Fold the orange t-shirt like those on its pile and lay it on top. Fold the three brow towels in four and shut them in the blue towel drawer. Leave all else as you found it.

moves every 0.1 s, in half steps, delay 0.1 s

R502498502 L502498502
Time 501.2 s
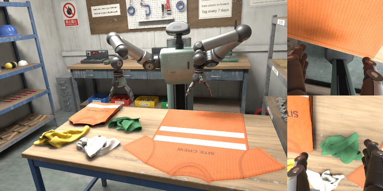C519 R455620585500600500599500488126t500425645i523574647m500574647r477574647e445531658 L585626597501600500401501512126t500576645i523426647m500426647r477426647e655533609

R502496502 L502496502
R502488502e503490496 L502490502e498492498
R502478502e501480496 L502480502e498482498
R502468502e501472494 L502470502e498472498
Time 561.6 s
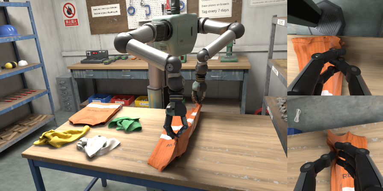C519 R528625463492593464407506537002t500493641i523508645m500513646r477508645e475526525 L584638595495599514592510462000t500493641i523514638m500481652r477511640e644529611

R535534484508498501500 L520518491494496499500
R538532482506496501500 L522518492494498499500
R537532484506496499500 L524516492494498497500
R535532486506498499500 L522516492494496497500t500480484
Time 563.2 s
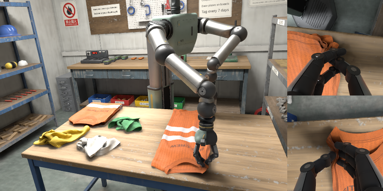C519 R556651449494598482405500530002t500493641i523507645m500513646r477508645e524543517 L600652587500600502595501470000t500492641i523514638m500480652r477515638e651536616

R514512499 L509506497498500500500
R510504502 L506504501498500500500
hold
hold
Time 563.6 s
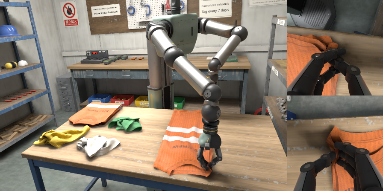C519 R559654448494598484405499530002t500493641i523507645m500513646r477508645e535547520 L602653587500600500595500470000t500491640i523514638m500480652r477515638e651535616

R497496506500500498500
hold
hold
hold
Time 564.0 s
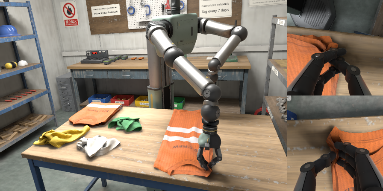C519 R559654448494599484404499530002t500493641i523507645m500513646r477508645e535547520 L602653587500600500595500470000t500492641i523514638m500480652r477515638e651535616

R499496506
hold
hold
hold
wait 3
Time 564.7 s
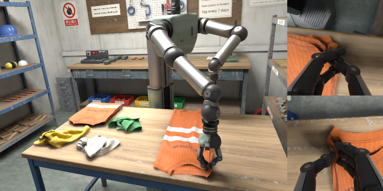C519 R559654448494599484404499530002t500493641i523507645m500513646r477508645e535548520 L602653587500600500595500470000t500491640i523514638m500480652r477515638e651535616

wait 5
Rt500521487i500488495m500482492r500488494 Lt500482485m500538484r500499501
R499496506498500502500t500519490i500490496m500484494r500489495 L502498500t500488491i500496503m500533487r500495503
R501496506t500513494i500494498m500488496r500493497 Lt500504500i500486507m500522492r500486507
R503494505496500501500t500501500i500501500m500495498r500500499 Lt500512504i500485508m500518494r500485508
Rt500489503i500509501m500503499r500508501 L504498503t500516504i500484506m500515493r500484506
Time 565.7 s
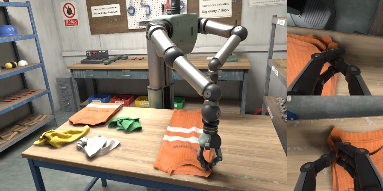C519 R559654448494598483404499530002t500493642i523508645m500513647r477508645e535547520 L602653586500600500595500470000t500492641i523510641m500480653r477510641e651535616

R501494504498500502500t500491503i500506501m500501499r500505501 L504498501t500511503i500493503m500519492r500493503
R503496505498500502500t500487503i500508501m500505500r500508501 L504498501t500510501i500494501m500513493r500494501
R505496505496500501500t500494502i500503501m500502501r500503501 L504498501t500502500i500499501m500512495r500498501
R503496505t500494501i500505501m500505501r500505501 L504498501t500501499i500495500m500507495r500495500
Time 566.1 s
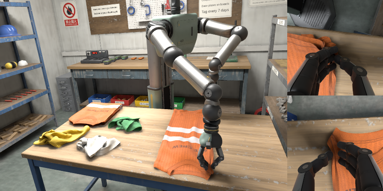C519 R560653448493598481404498530012t500485644i523514646m500514646r477514646e534547520 L603653586500600500595500470000t500507645i523497646m500493647r477498646e652535616

R503494505t500498500i500502500m500502500r500502500 L504498501t500499500i500497500m500506496r500497500
R506492503498500500500t500496500i500505500m500505500r500505500 L508496501t500502500i500494500m500501496r500494500
R508492501t500499500i500501500m500501500r500501500 L510494500t500501501i500497501m500502497
R508490501t500496500i500504500m500504500r500504500 L511492498t500504500i500494501m500498498r500494501
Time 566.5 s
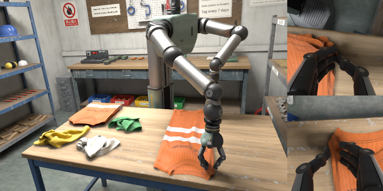C519 R561653447492598479405499530021t500480645i523518647m500518646r477518647e534547520 L604653586500600500595500470000t500509645i523494646m500495645r477494646e652535617

R509490504t500499500i500501500m500501500r500501500 L513492498t500502500i500497500m500499499r500496501
R506488503t500495500i500504500m500505500r500504500 L511490498t500505500i500495500m500495500r500493501
R503484505t500493500i500507500m500507500r500507500 L507486497t500507500i500493500m500491501r500489501
R498476510504500499500t500490500i500510500m500510500r500510500 L500478498t500510500i500490500m500487501r500485500
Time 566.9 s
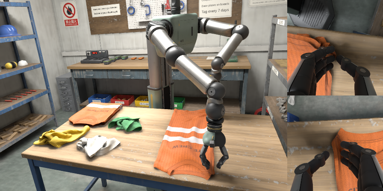C519 R563652447492597479405499530026t500477645i523521647m500521647r477521647e537546520 L606651585500600500595500470003t500512645i523489647m500491644r477489647e654533618

R491468519509500497500t500488500i500512500m500511500r500512500 L494472497t500511500i500488500m500484501r500484499
R485456528511500496500t500490500i500510500m500510500r500510500 L489460496t500512500i500488500m500483501
R479446537511500496500 L483450493t500513500i500488500r500491500
R476440542511500496500 L479442490t500513500i500488500m500490501r500492501
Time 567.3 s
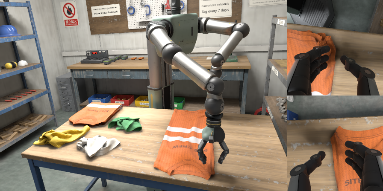C519 R562646449494599484404499530049t500466645i523533647m500533647r477533647e530542518 L606645584500600500595500470031t500523645i523478647m500475646r477473646e654529617

R473438548513500496500r500501500 L481440491t500511500i500490500m500493501r500493501
R475438546513502494500 L481440492r500495500e490460490
R478444543513502494500 L483446493
R481454535511500496500 L485456495
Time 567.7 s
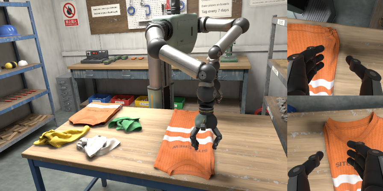C519 R557633458497600492405500530055t500463645i523536647m500536647r477536647e513533515 L601633581500600500595500470053t500536645i523466647m500465647r477465647e653522616

R485468526511500496500 L489468496
R493480515
L500494502
R501498504
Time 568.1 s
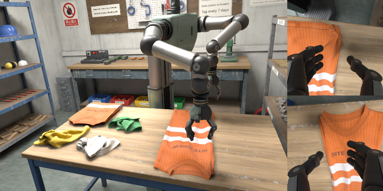C519 R554626463501600499405501531056t500463645i523536647m500536647r477536647e507530515 L599626579500600500595500470055t500537645i523465647m500464647r477464647e652517615

hold
hold
hold
B500501498
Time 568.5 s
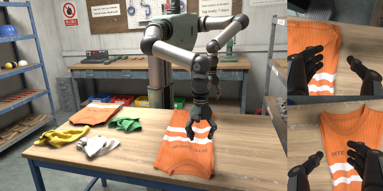C519 R554626464500600500405500531056t500463645i523536647m500536647r477536647e507530515 L599626580500600500595500470055t500537645i523465647m500464647r477464647e652517615

B501503492
B501505483
B501508474
B501511465
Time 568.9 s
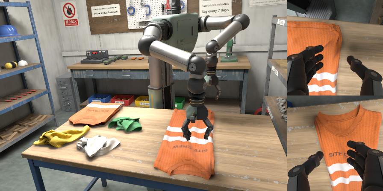C519 R549626464500600500406500534056t500463645i523536647m500536647r477536647e505530517 L598626578500600500594500467055t500537645i523465647m500464647r477464647e652517613

R499496504500500500500 B502514457
B502516449
B502518442
B503519436
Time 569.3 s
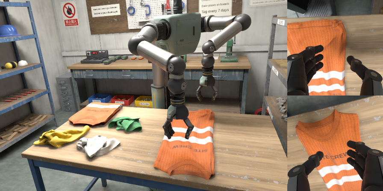C519 R527626470500600500411500547056t500463645i523536647m500536647r477536647e492530527 L592626576500600500589500454055t500537645i523465647m500464647r477464647e650517603

B503521431
R499498504 B504523426
B504524423
B504524420
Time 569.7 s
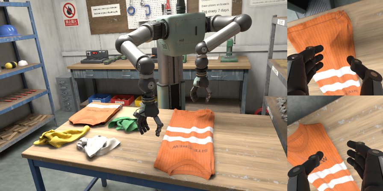C519 R496626483500600500423500564056t500463645i523536647m500536647r477536647e474530546 L581626574500600500577500436055t500537645i523465647m500464647r477464647e644517589

B504524418
B504525418
B504525420
B504524421
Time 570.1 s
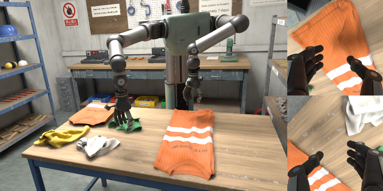C519 R464626507500600500441500581056t500463645i523536647m500536647r477536647e459530573 L569626574500600500559500419055t500537645i523465647m500464647r477464647e634517573

B504523423
B503522426
B503521431
B503520437
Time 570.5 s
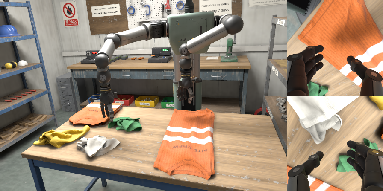C519 R441626536500600500462500592056t500463645i523536647m500536647r477536647e451530601 L559626577500600500539500408055t500537645i523465647m500464647r477464647e621517561

B503517445
B502515450
B501513458
B501510467
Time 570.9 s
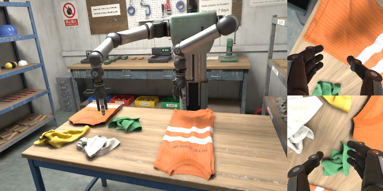C519 R429626559500600500477500597056t500463645i523536647m500536647r477536647e449530623 L552626580500600500523500403055t500537645i523465647m500464647r477464647e610517553

B501507475
B501505484
hold
hold
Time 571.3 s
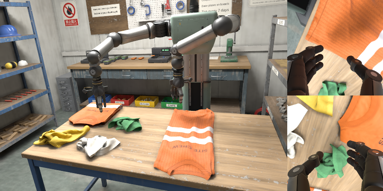C519 R425626569500600500484500599056t500463645i523536647m500536647r477536647e450530634 L549626582500600500517500401055t500537645i523465647m500464647r477464647e604517551

hold
hold
hold
R519498495500504500500 L507500493500504500500i500499500
R537500488500506500500t500499500r500501500e504492487 L511502482500508500500t500501500m500499500r500499500
